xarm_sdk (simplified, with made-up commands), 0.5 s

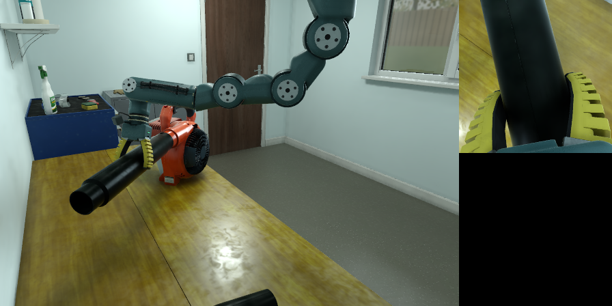R 305 456 220, -33 29 -90, 66 75 0, 76. Camera -619 629 584, 82 -46 -34, -49 -87 0
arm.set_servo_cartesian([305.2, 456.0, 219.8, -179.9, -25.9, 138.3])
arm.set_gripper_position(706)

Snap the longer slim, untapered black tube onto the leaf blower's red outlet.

arm.set_servo_cartesian([315.5, 461.1, 221.2, -179.8, -26.0, 136.6])
arm.set_gripper_position(615)
